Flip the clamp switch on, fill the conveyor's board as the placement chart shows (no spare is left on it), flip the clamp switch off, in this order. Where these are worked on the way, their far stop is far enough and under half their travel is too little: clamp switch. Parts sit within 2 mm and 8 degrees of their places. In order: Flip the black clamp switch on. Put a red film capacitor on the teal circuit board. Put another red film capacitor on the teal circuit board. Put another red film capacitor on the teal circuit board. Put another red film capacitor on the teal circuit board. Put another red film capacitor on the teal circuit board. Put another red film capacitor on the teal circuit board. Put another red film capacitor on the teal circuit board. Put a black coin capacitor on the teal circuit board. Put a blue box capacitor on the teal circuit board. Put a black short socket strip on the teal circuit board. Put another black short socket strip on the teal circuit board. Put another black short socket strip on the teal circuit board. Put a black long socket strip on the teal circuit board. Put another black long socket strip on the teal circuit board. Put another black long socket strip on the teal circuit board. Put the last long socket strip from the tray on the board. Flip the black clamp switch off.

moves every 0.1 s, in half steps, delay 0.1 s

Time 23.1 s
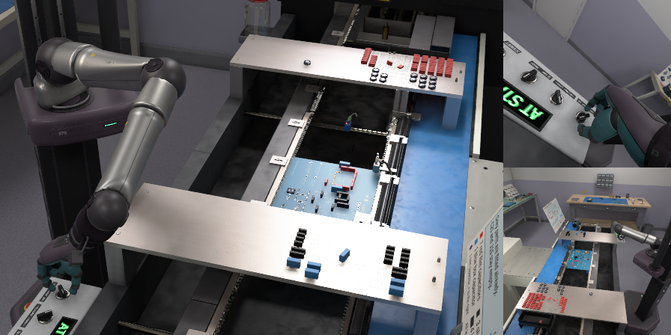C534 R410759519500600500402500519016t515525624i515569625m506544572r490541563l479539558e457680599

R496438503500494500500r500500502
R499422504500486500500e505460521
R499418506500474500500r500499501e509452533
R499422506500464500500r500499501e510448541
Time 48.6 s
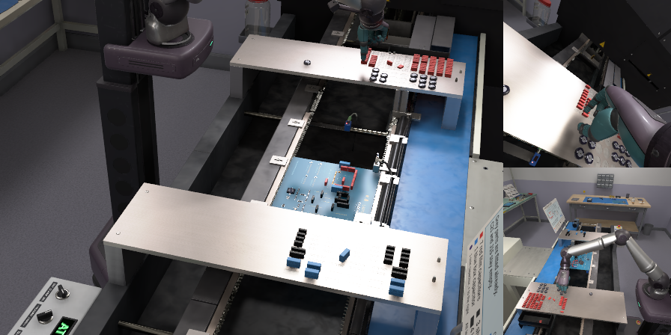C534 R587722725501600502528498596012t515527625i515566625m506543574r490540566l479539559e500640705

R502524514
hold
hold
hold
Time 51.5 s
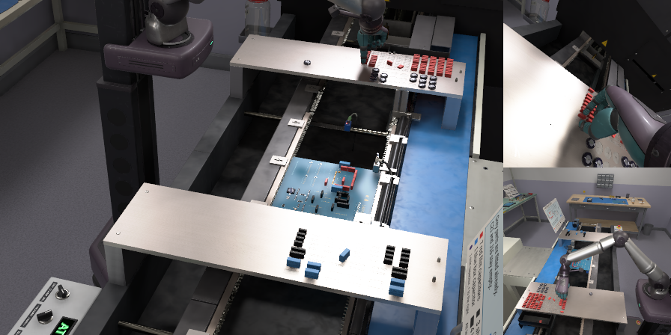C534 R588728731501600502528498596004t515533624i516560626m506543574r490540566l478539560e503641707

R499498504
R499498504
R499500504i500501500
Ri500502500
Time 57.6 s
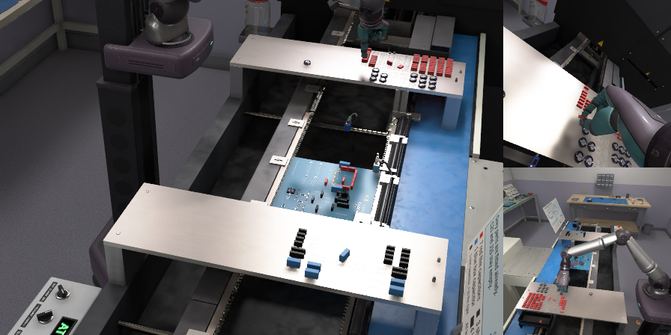C534 R586721722501600502532498595000t515538625i516555626m506544567r490542559l478541553e499639704

R475500401500546500500
R477498402500548500500
R475498403498548500500
R475498401500548500500
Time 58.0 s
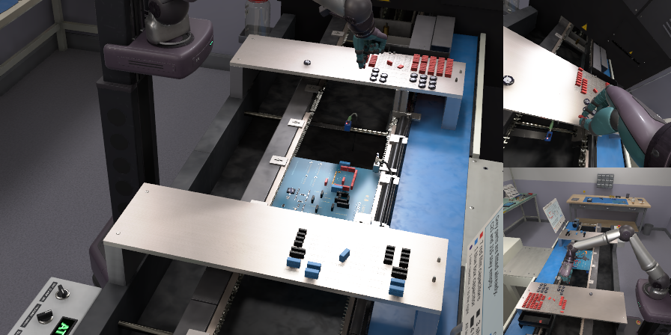C534 R582721704502600503555497583000t515538625i516555626m506544567r490542559l478541553e491635700

R475498403500548500500
R477500402500548500500
R477498402498548500500
R477500402498548498500e481492497
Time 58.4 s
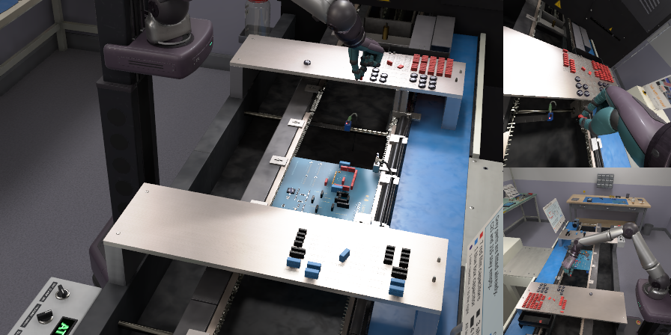C534 R579721687502600502577497564000t515538625i516555626m506544567r490542559l478541553e485633697

R475502403498548500500t501507497e485494496
R475508403500548500500e489498494
R477512402500548500500e492502489
R477520404500548498500e496508488
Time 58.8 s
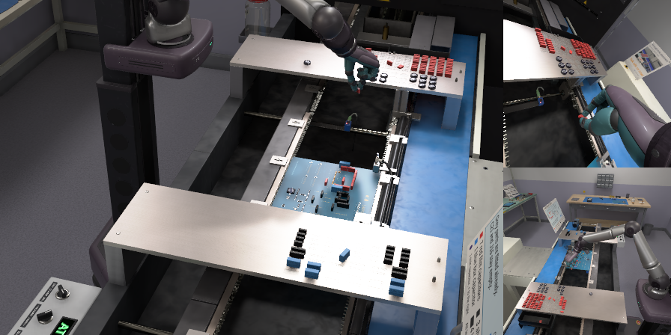C534 R575721670502600501592498539000t515538624i516555626m506544567r490542559l478541553e482632697

R478528408498548500500
R478536410498548500500
R479542414498548500500
R479546414500548498500
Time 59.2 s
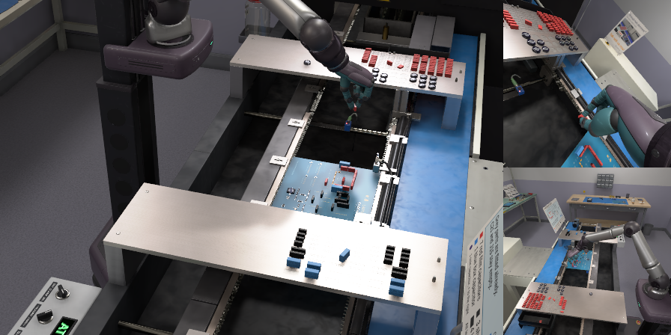C534 R572726653502600501599498511000t515539624i516555626m506544567r490542559l478541553e482634695

R479548416500548498500
R479550414500542500500
R478554410498536500500
R479562414498524500500
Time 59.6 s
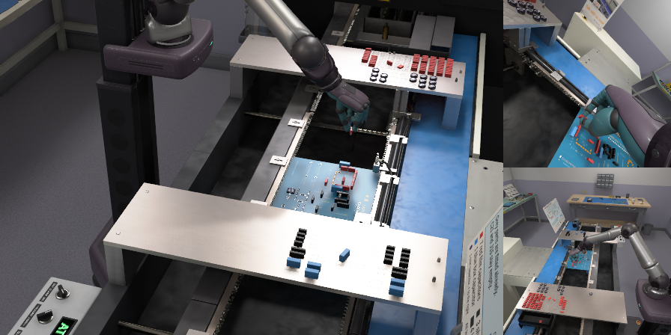C534 R568734638503600500598497483000t515539624i516555626m506544567r490542559l478541553e484638691

R480572424
R486570446
R491562471
R497542492
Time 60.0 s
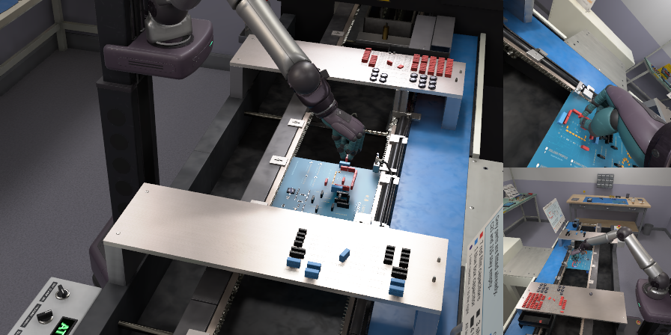C534 R565748623502600500596498473000t515539624i516555626m506544567r490542559l478541553e486650682

R498522500
hold
hold
hold
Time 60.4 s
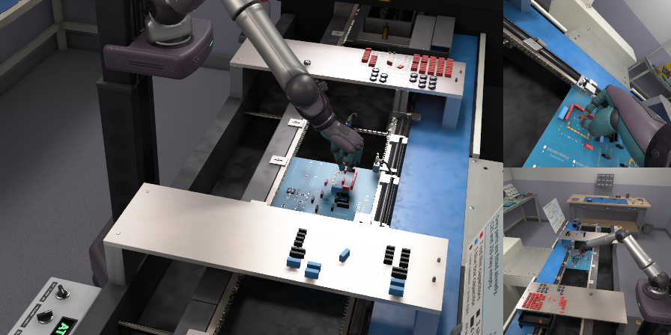C534 R565752623503600499596497473000t515539624i516555626m506544567r490542559l478541553e486651681

hold
hold
hold
R499498504
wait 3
R500502500502504500500
R500508500502508500500
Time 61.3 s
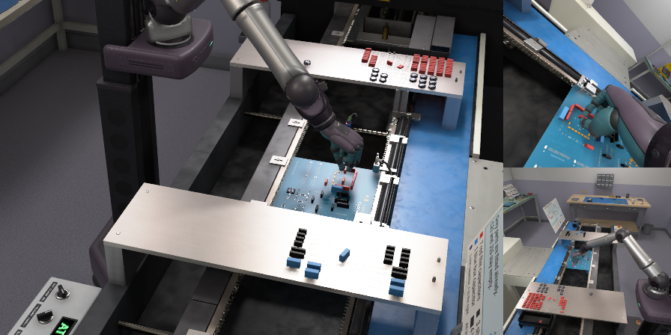C534 R565752623503600499596497473000t515539624i516555626m506544567r490542559l478541553e486651681

R500512502
R498512502
R498510502
R498506502
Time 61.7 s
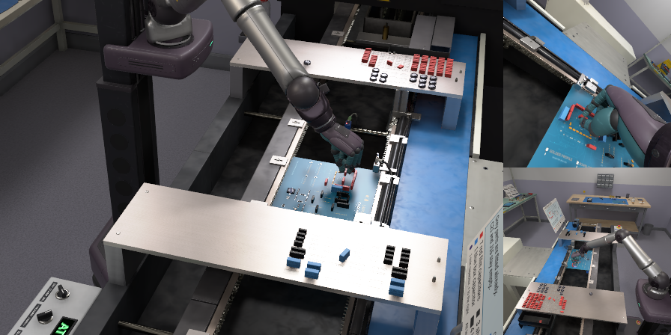C534 R565754623503600500595498469000t515539624i516555626m506544567r490542559l478541553e487652681

R498504502
R498502500
hold
R500500500
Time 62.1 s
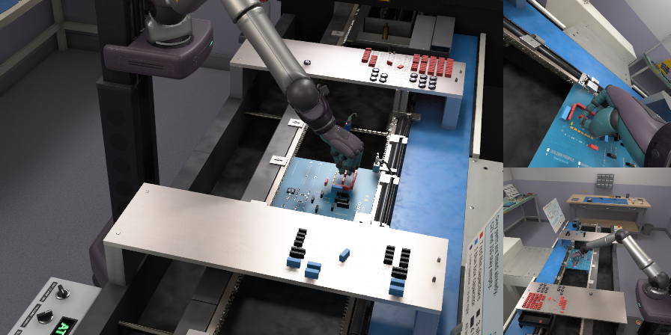C534 R565755623503600500595498469000t515539624i516555626m506544567r490542559l478541553e487653680

R500502500
hold
R500500502
R499500504
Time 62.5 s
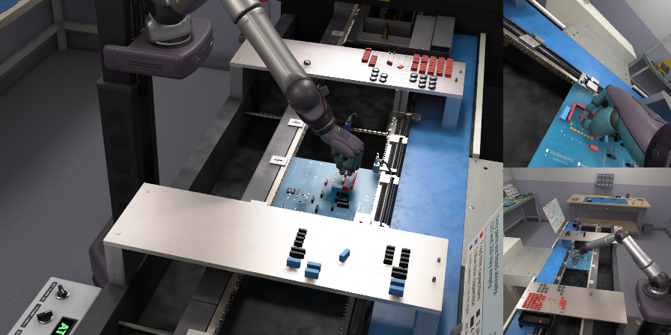C534 R566755623503600500595497469000t516539624i516555626m506544567r490542559l478541553e487653680

hold
R495500505
Rt501505499
R494500501
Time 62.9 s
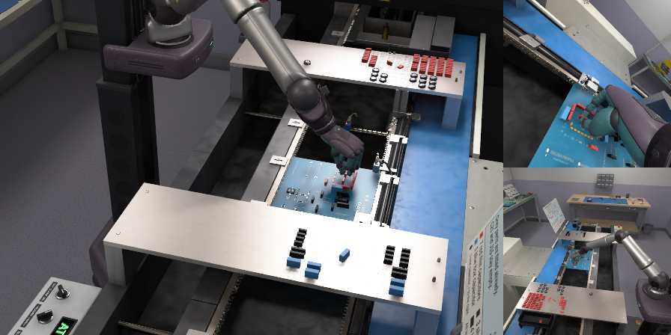C534 R566755623503600500595498469000t515539624i516555626m506544567r490542559l478541553e487653680

hold
R498498498
R500498500
R502498500
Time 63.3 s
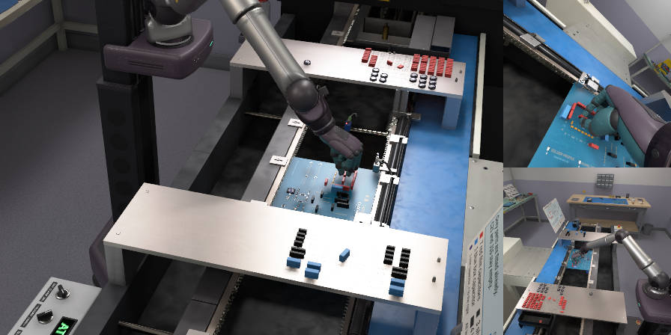C534 R565755623503600500595498469000t515539624i516555626m506544567r490542559l478541553e487653680

R502500502
R500500502
hold
R498500502
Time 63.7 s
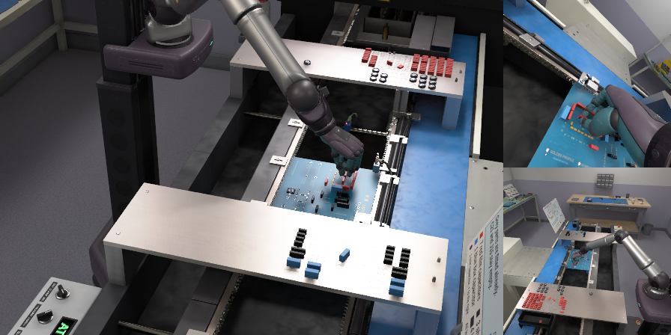C534 R566756623503600500595498469000t515539624i516555626m506544567r490542559l478541553e487653680

hold
hold
R498498502
Rt501504499i501495499
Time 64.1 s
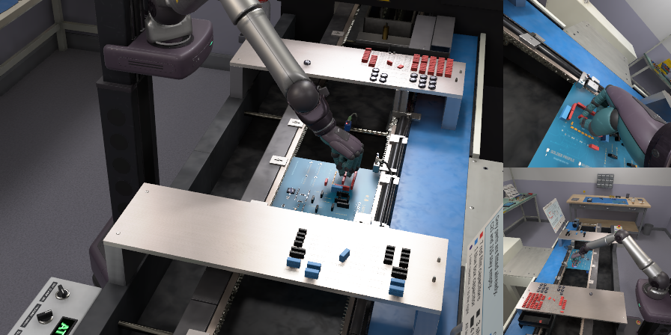C534 R566756623503600500595498469000t515539624i516555626m506544567r490542559l478541553e487653680

Rt500501500i500498500
R498500502t500499500i500501500
Rt500497500i499503500
Rt500495500i499505500
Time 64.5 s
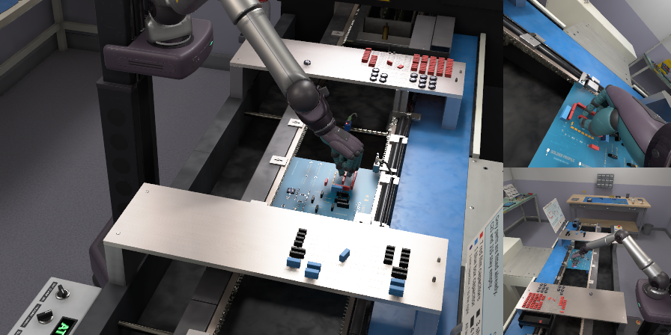C534 R566756623503600500595498469000t515537625i516556626m506544567r490542559l478541553e487653680

Rt500494500i499506500m500500502r500500502l500500502
Rt500497500m500501504
Rl501498503
Rm500501503r500500502l501498503
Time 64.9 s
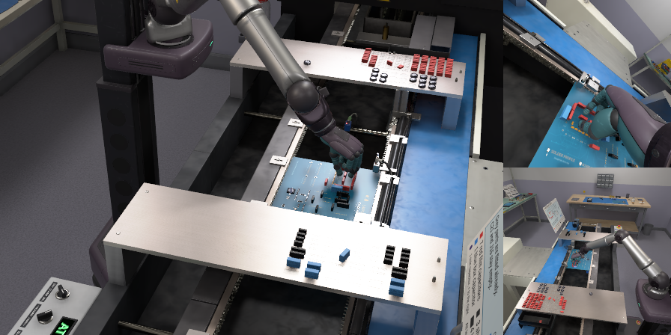C534 R565756623503600500595498469005t515532624i515561626m506544569r490541561l478541555e487653680

Ri500500499m500500502r500500502l501499503
Rm500500502r500500502l500500503
Rr500500502
Rm500500502r500500502
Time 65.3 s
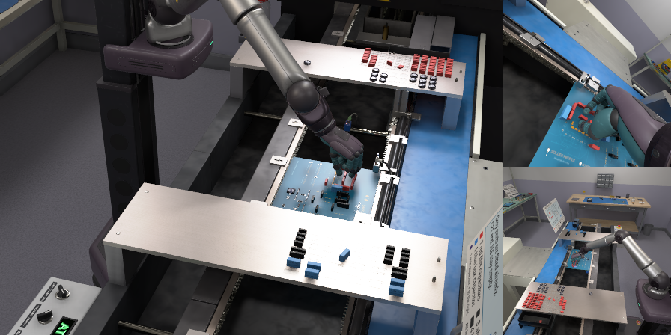C534 R565756623503600500595498469006t515532624i515562625m507545572r490541563l479539558e487653680

R498492502
R498484502m500499501r500499501
R498466502r500499501
R499450508
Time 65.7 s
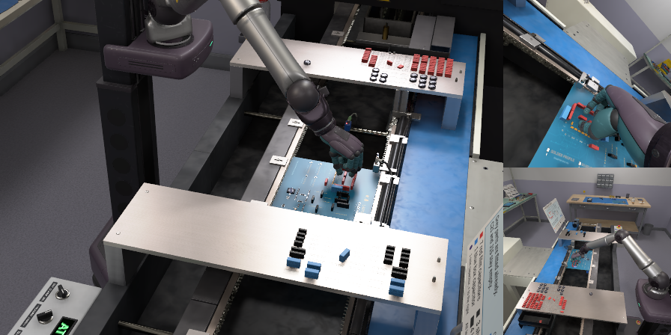C534 R565755623503600500595498469006t515532624i515562625m507544574r490541565l478539559e487653680

R505432530
R511422557
R519420584
R521424600
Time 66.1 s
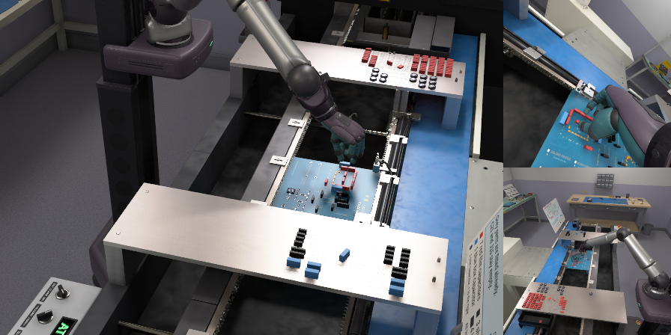C534 R566745627503600500595497469006t515532624i515562625m507544574r490540566l479539559e486645685

R523428608500498500500
R521430610e503434585
R523434612
R524438616
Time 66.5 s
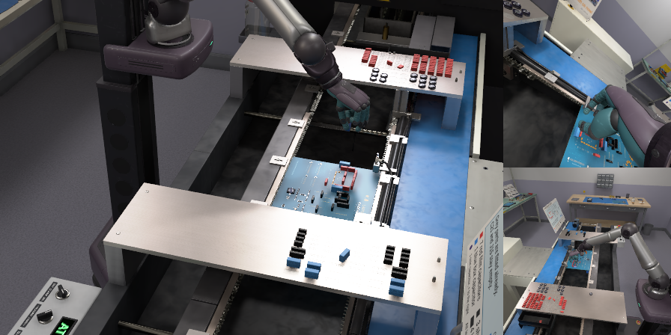C534 R570733644503600500595497470006t515532624i515562625m507544574r490540566l479539559e486633698

R524446618
R525454620500498500500
R525468624
R527480625
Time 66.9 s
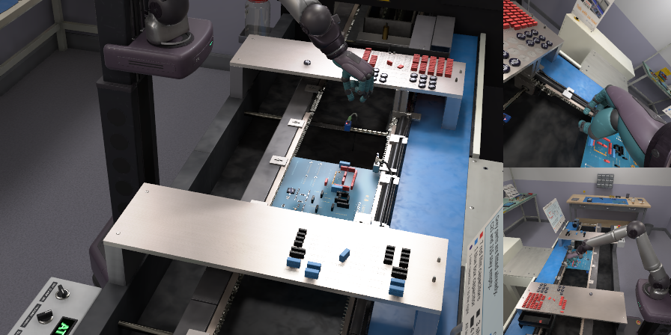C534 R575722667503600500595497470006t515532624i515562625m507544574r490540566l479539559e485623717

R526490628
R526496628
R526498628500498500500
R528498627
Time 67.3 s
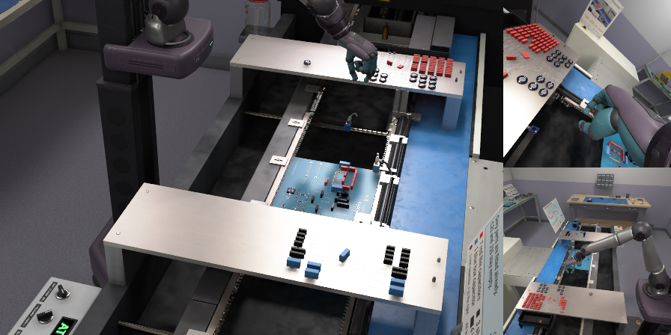C534 R579721687503600500596497471006t515532624i515562625m507544574r490540566l479539559e486620727

R528498627
R526498628
R526498628498498500500
R528498627
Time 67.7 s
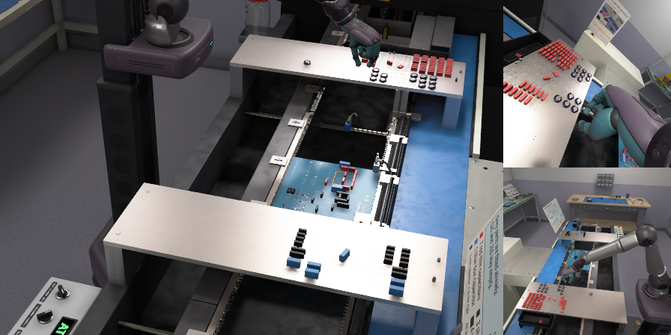C534 R584721709503600500596497472006t515532624i515562625m507544574r490540566l479539559e488619741

R528500627
R527500623
R524502614
R519506598
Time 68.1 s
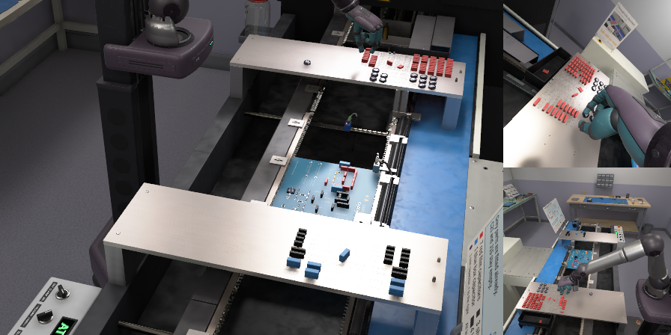C534 R589721731503600499596497472006t515532624i515562625m507544574r490540566l479539559e489621756

R513516569
R506522540
R500518516
R499510504
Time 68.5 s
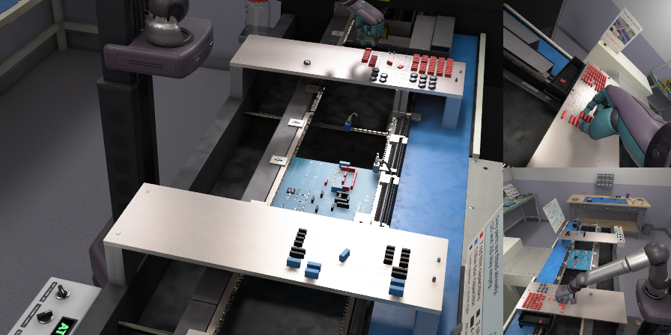C534 R592723745503600499596497472006t515532624i515562625m507544574r490540566l479539559e491624766

hold
hold
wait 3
R495498497
R495498495
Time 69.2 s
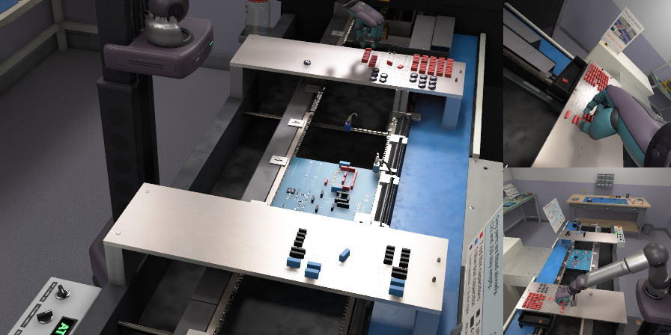C534 R592725746503600499596497472006t515532624i515562625m507544574r490540566l479539559e491625767

hold
hold
hold
Rt500496500i500504500
hold
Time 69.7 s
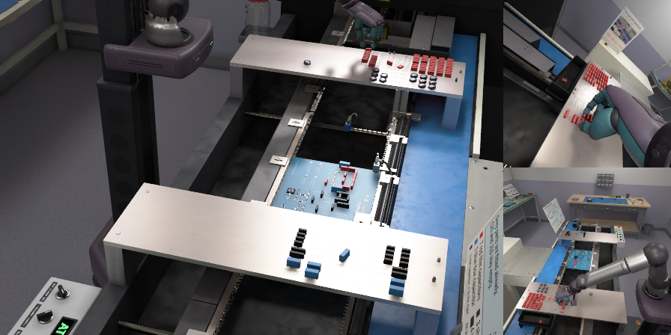C534 R592725745503600499596497472006t515532624i515562625m507544574r490540566l479539559e491625766

hold
hold
R498500498t500499500
R498508498
R496518499500498500500
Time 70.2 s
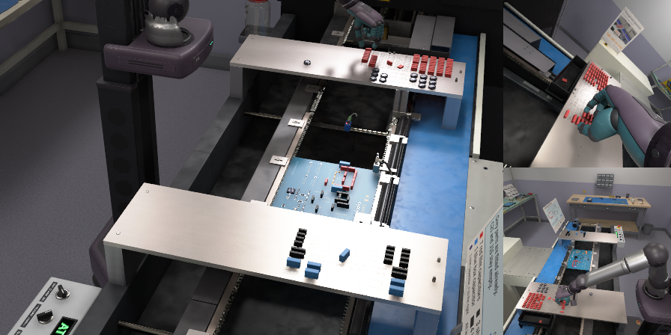C534 R592725745503600499596497472011t515528624i516566625m507544574r490540566l479539559e491625766

R495524497
R497526496
R498522498
R498516498
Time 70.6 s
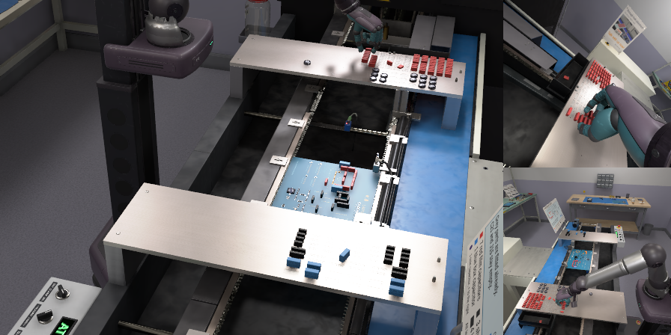C534 R592729745503600499596497473012t515528624i516566625m507544574r490540566l479539559e493626766

R498508498
hold
hold
hold
Rt500505500i500497500
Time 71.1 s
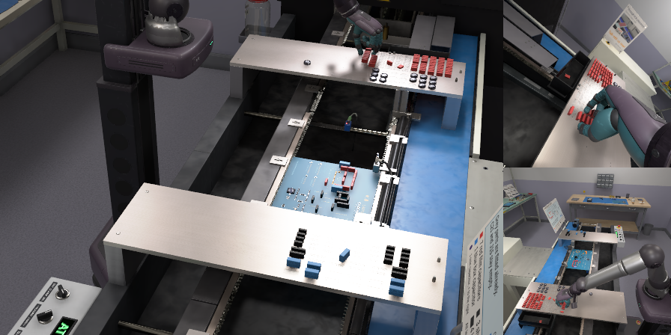C534 R592731745503600499596497473012t515528624i516566625m507544574r490540566l479539559e494626766

hold
Rt500505500i500497500
Rt500505500i500497500
Rt500499500i500496501
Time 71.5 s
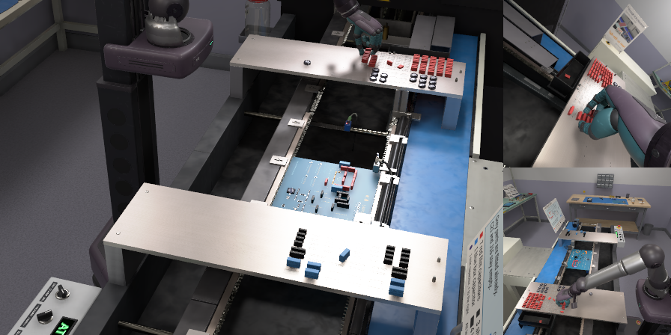C534 R592731745503600499596497473006t515532625i516563625m507544574r490540566l479539559e494626766

Rt500503499i500498500
Rt500507498i500495498m500500498r500500498l500500498
Ri501497498m500500497r500500497l501500497
Rt501509498i501494498m500500497
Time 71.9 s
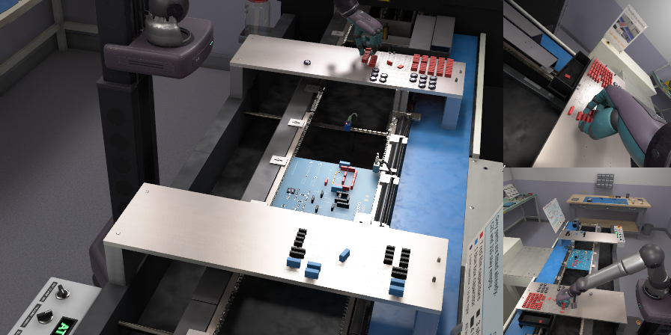C534 R592731745503600499596497473005t515532625i515562625m507544573r490540565l478539558e494626766

R498492498m500500497r500500497l501501497
R498486498m500500497r500500497
R500476500m500500497
R504468501m500500497r500501498l500501498e489496510
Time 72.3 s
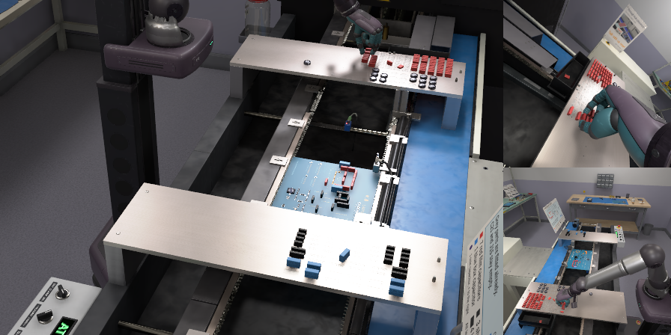C534 R592730745503600499596497473005t515533625i516562625m507544569r490540561l479540555e494626766

R520470509
R533480517
R537494519
R530502514500502500500
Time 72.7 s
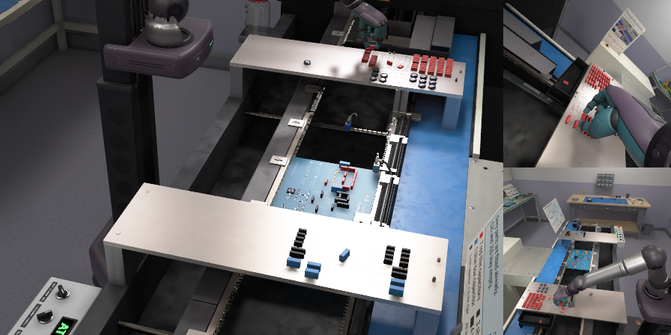C534 R596725747503600499596497473005t515533625i515562625m507544567r490541559l479541553e494627768

R515504506
hold
hold
hold
R498504500500502500500
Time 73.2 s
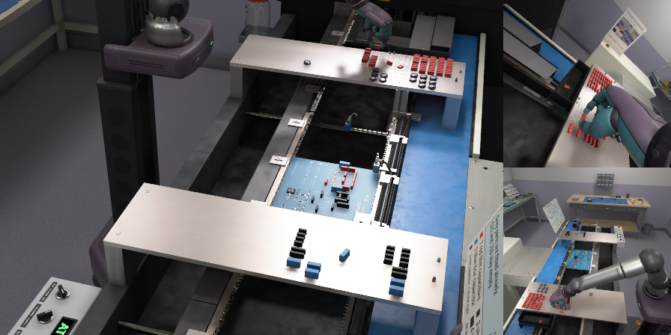C534 R599726749503600499596497472004t515533625i515562625m507544567r490541559l479541553e496629770

R496510501500506500500
R496514501
R494514503
R496510501
